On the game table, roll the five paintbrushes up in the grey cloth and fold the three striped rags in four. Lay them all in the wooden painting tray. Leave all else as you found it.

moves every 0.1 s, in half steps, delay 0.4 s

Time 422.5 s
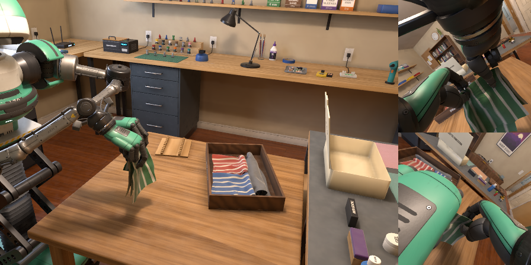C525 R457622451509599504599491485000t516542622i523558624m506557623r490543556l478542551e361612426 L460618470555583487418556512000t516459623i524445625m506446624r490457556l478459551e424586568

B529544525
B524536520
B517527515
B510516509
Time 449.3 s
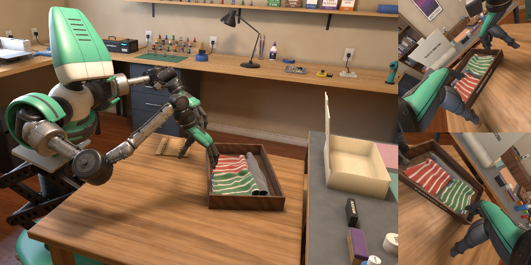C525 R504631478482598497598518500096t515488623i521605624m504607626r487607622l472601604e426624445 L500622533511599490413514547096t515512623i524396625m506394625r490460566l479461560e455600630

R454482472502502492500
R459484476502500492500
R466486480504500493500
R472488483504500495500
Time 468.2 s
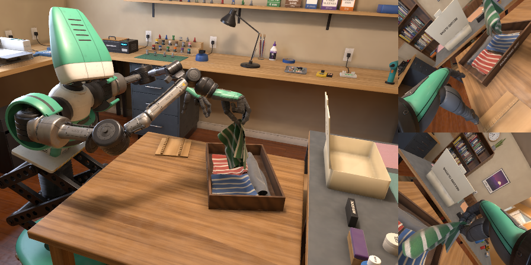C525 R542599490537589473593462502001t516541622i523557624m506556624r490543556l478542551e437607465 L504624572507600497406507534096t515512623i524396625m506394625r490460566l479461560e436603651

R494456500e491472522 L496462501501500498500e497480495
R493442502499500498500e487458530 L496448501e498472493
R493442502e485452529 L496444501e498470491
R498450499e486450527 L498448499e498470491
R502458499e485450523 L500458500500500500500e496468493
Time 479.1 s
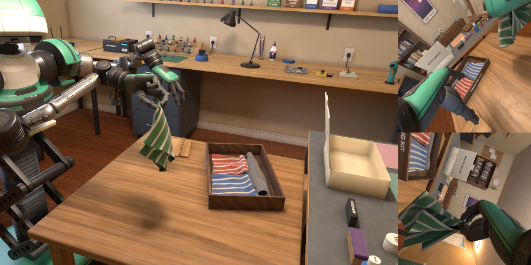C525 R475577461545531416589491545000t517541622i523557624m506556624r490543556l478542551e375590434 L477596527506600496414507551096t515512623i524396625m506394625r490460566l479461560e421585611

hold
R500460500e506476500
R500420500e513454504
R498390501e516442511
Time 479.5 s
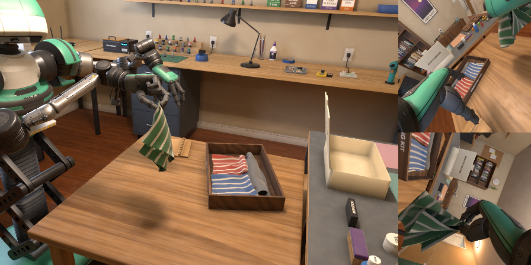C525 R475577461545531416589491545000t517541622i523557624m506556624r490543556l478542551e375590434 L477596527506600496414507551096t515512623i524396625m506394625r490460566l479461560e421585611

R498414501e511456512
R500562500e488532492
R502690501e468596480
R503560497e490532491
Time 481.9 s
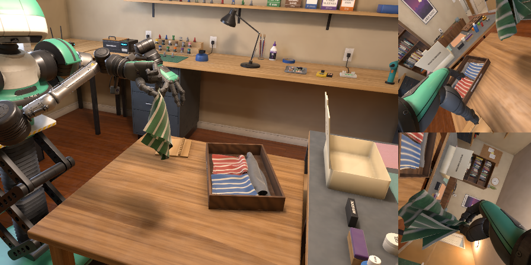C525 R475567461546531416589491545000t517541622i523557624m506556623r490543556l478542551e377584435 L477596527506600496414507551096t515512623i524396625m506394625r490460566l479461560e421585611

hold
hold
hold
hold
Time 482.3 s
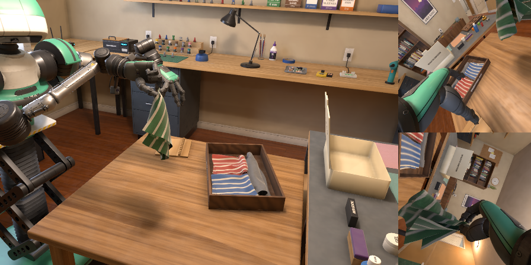C525 R475567461545531416589491545000t517541622i523557624m506556623r490543556l478542551e377584435 L477596527506600496414507551096t515512623i524396625m506394625r490460566l479461560e421585611

hold
hold
hold
hold
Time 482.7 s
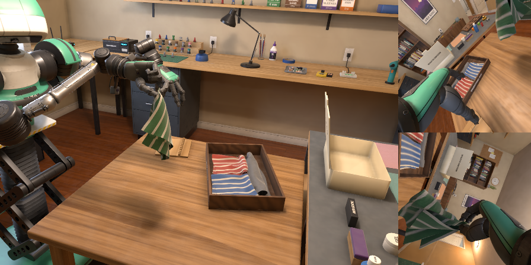C525 R475567461545531416589491545000t517541622i523557624m506556623r490543556l478542551e377584435 L477596527506600496414507551096t515512623i524396625m506394625r490460566l479461560e421585611

hold
hold
hold
hold
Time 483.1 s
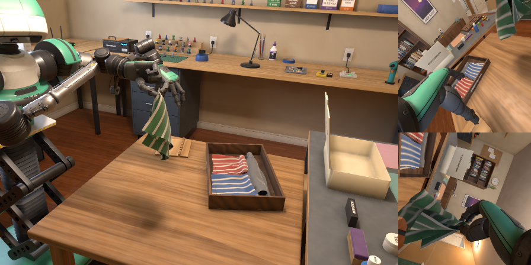C525 R475567461545531416589491545000t517541622i523557624m506556623r490543556l478542551e377584435 L477596527506600496414507551096t515512623i524396625m506394625r490460566l479461560e421585611

hold
hold
hold
hold
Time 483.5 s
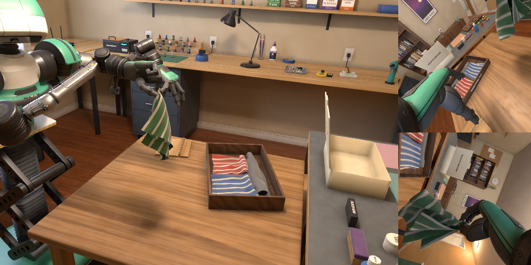C525 R475567461545531416589491545000t517541622i523557624m506556623r490543556l478542551e377584435 L477596527506600496414507551096t515512623i524396625m506394625r490460566l479461560e421585611

hold
hold
hold
R494508505506498502500 L499506502500504500500
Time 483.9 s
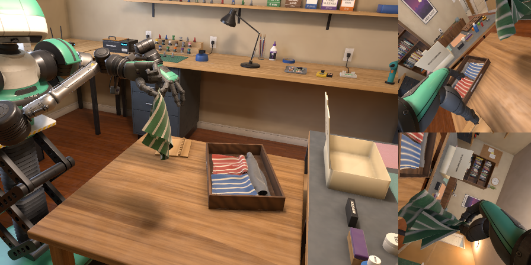C525 R475567461545531416589491545000t517541622i523557624m506556623r490543556l478542551e377584435 L477596527506600496414507551096t515512623i524396625m506394625r490460566l479461560e421585611

R488518511513496506500 L501512504502508501500
R483528516519496508500 L500520506501514502500
R480534519524496509500 L500524506501516502500
R477542522528496512500 L502528509501520502500
R476544524532494513500 L501532511501522502500
R476544524532494513500 L503538511503526503500
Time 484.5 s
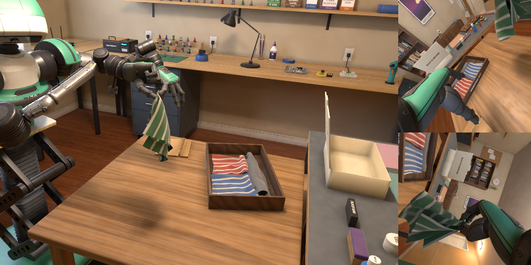C525 R474569462546535418588491546000t517541622i523557624m506556623r490543556l478542551e377585435 L477597527506600496415507553096t515512623i524396625m506394625r490460566l479461560e420586612

R477542522530494513500 L503544511503528503500
R477542520530494513500 L501548511503530503500
R477544520528494510500 L501552511505534504500
R478542519528496510500 L500552508505536504500
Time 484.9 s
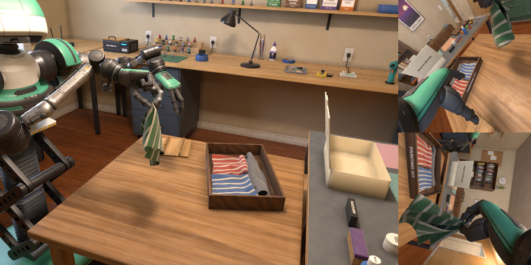C525 R469580467545556431587488547000t517541622i523557624m506556623r490543556l478542551e375591435 L477604529503600497425504566096t515512623i524396625m506394625r490460566l479461560e418587614

R478542519526496512500 L498552506505534504500
R478544519526494512500e481528494 L499552504505532504500
R478544519528494510500 L498550501506532502500
R476546518528494510500 L498542501504528501500
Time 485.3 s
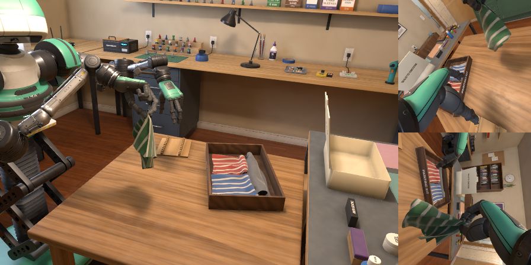C525 R464590473543573446586486549000t517541622i523557624m506556623r490543556l478542551e373598434 L478614532500600501442500582096t515512623i524396625m506394625r490460566l479461560e416589616

R476548518528494512500 L498536501504522501500
R478542517526494512500 L498528501504518501500
R481538515522494509500 L498526499504518501500
R483532514519496508500 L498522499504514501500
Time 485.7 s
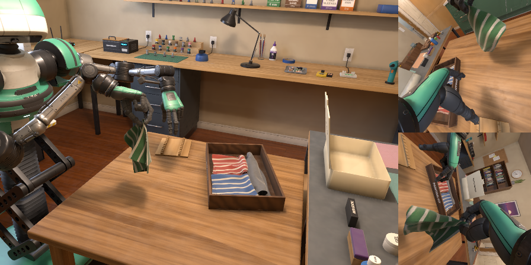C525 R459600477538585463586483549000t517541622i523557624m506556623r490543556l478542551e369604434 L477625532499600505463495593096t515512623i524396625m506394625r490460566l479461560e416592614

R486528511517496507500 L498518499502512501500
R490520507513498506500 L498512499502510501500
R492516506510498503500 L498510499
L500504500500502500500
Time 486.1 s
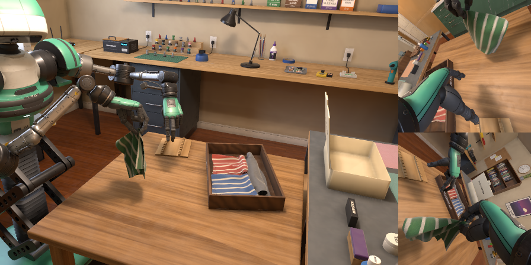C525 R455609481533592480585480549000t517541622i523557624m506556623r490543556l478542551e363612433 L477631533499600507477492597096t515512623i524396625m506394625r490460566l479461560e417594612

R498502501 L499502502
hold
hold
R500500500
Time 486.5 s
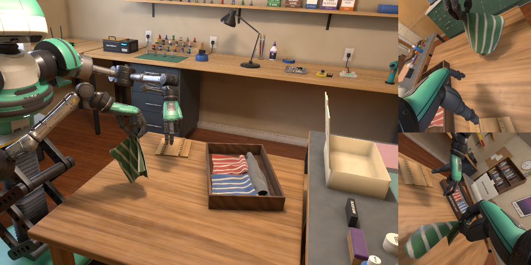C525 R453613483530595489585479549000t517541622i523557624m506556623r490543556l478542551e360616434 L477634532498600509482491598096t515512623i524396625m506394625r490460566l479461560e418595611

hold
hold
hold
hold
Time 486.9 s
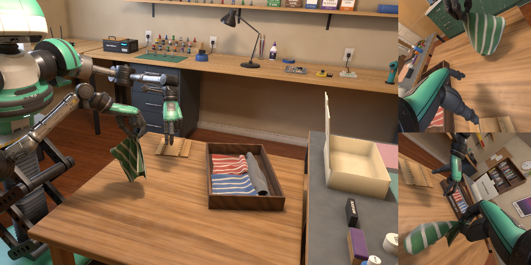C525 R452613483530595489584479549000t517541622i523557624m506556623r490543556l478542551e360616434 L477634533499600508482491598096t515512623i524396625m506394625r490460566l479461560e417595611

hold
hold
hold
hold
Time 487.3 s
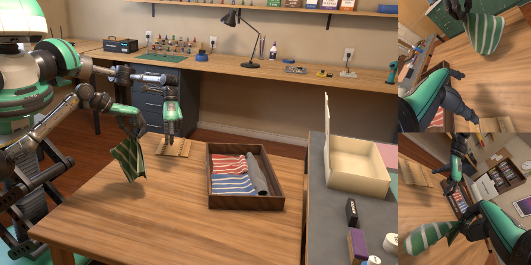C525 R452613483530595489584479549000t517541622i523557624m506556623r490543556l478542551e360616434 L477634533499600508482491598096t515512623i524396625m506394625r490460566l479461560e417595611

hold
hold
hold
hold
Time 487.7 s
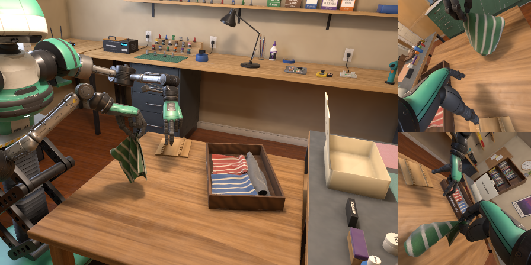C525 R452613483530595489584479549000t517541622i523557624m506556623r490543556l478542551e360616434 L477634533499600508482491598096t515512623i524396625m506394625r490460566l479461560e417595611

hold
hold
hold
hold
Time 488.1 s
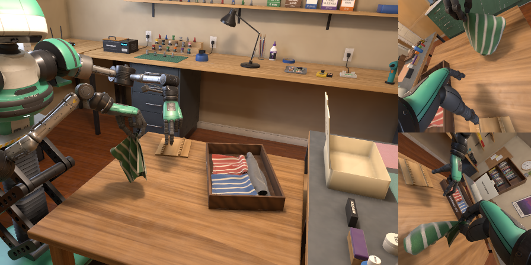C525 R452613483530595489584479549000t517541622i523557624m506556623r490543556l478542551e360616434 L477634533499600508482491598096t515512623i524396625m506394625r490460566l479461560e417595611

hold
R500500500
R506510495
R511520491502500499500
R515530484503500497500
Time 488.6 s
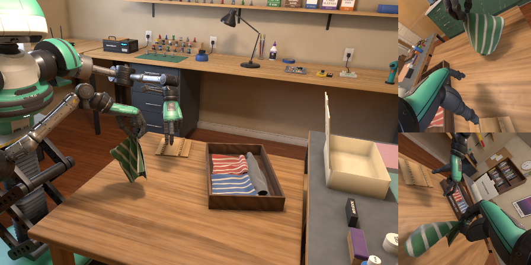C525 R452613483530595489584479549000t517541622i523557624m506556623r490543556l478542551e360616434 L477634533499600508482491598096t515512623i524396625m506394625r490460566l479461560e417595611

R518536480
R518540480502500494500
R516540480504500495500
R507540475504500495500
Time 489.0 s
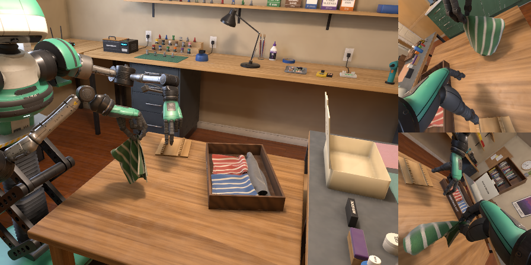C525 R454616482530595490584478549000t517541622i523557624m506556623r490543556l478542551e359617434 L477634533499600508482491598096t515512623i524396625m506394625r490460566l479461560e417595611

R498538472504500495500
R486536471506500495500
R479534471506500495500
R475534470506500495500
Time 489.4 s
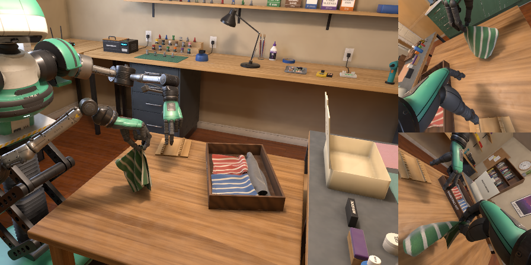C525 R457623479533594491584475549000t517541622i523557624m506556623r490543556l478542551e356620433 L477634533499600508482491598096t515512623i524396625m506394625r490460566l479461560e417595611

R475534472506498495500
R477534470506498495500
R477534472506498495500
R477534472507500496500
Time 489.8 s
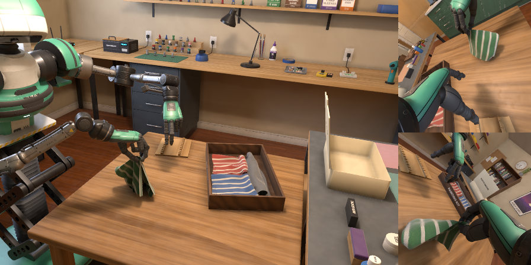C525 R456631472536593495583470548000t517541622i523557624m506556623r490543556l478542551e348623430 L477634533499600508482491598096t515512623i524396625m506394625r490460566l479461560e417595611

R475536472507500496500
R475536472509498496500
R475536472509498496500
R477534470507498496500
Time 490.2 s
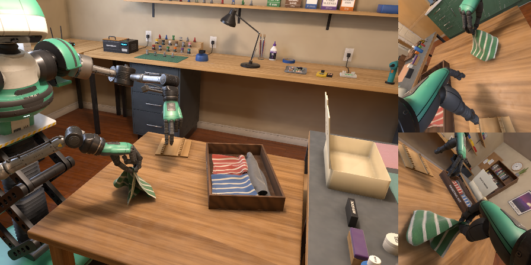C525 R451639467540592499581466548000t517541622i523557624m506556623r490543556l478542551e338626426 L477634533499600508482491598096t515512623i524396625m506394625r490460566l479461560e417595611

R477534472507498496500
R475536472509496496500
R475536472509496496500
R475532470509498496500
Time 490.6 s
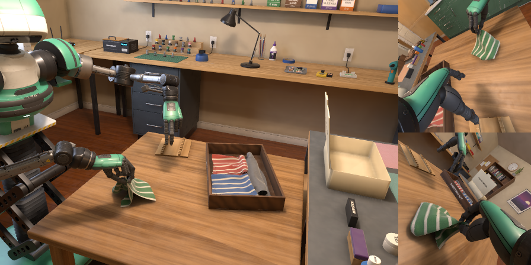C525 R447645462542591504580461546000t517541622i523557624m506556623r490543556l478542551e328626423 L477634533499600508482492598096t515512623i524396625m506394625r490460566l479461560e417595611

R475530472509498496500
R478526475507498496500
R481524478507498498500
R485518481504498499500
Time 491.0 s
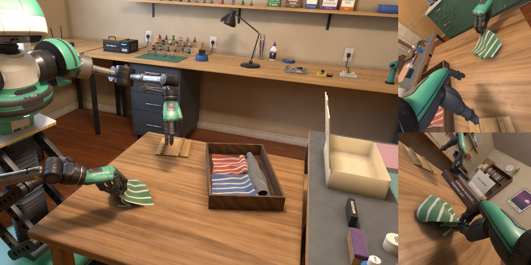C525 R441653455545589511577455545000t517541622i523557625m506556623r490543556l478542551e320625420 L477634533499600508482491598096t515512623i524396625m506394625r490460566l479461560e417595611

R489512486504498499500
R494508492
hold
hold
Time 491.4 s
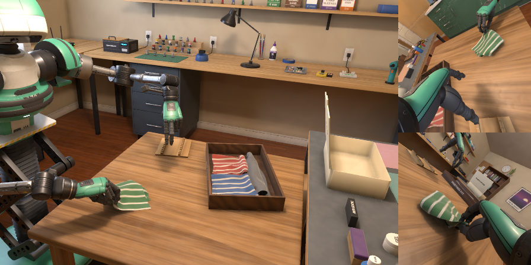C525 R437659450547587517575451544000t517541622i523557625m506556623r490543556l478542551e315622417 L477634533499600508482491598096t515512623i524396625m506394625r490460566l479461560e417595611

hold
hold
hold
R499498504
